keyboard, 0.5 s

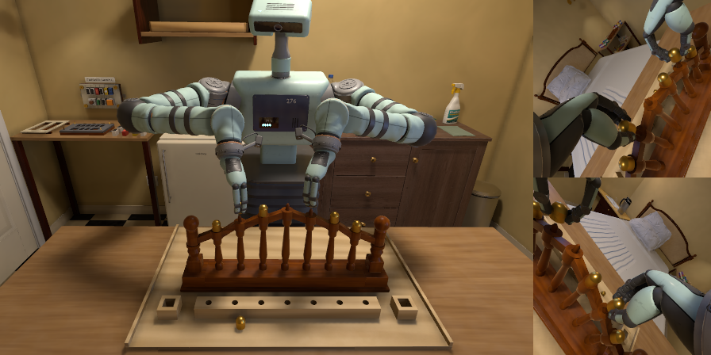R -61 380 652, 0 100 0, 19 0 -98, 13, tips 12 25 105, 21 52 106, 5 51 105. L 109 361 654, 0 100 0, 33 0 94, 14, tips 12 -26 105, 20 -52 105, 5 -52 105. Base. Camera 611, 0 42 91, 100 -1 0

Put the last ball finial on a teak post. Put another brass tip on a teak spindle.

R> f24 x13 thumb -1 -9 2 index 1 5 1 middle 0 4 1 L> f24 x13 thumb 0 8 2 index 1 -4 0 middle 0 -4 1
